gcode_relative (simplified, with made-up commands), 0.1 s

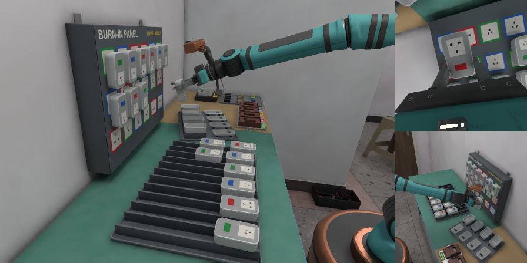R 736 -542 220, 81 -37 -45, 41 91 1, 53. Camera 927 427 437, -24 -89 -39, -97 25 4

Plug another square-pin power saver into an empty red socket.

G91 G1 X3.2 Y-13.0 Z3.8 A-1.2 B-2.3 C-0.1 S46.8
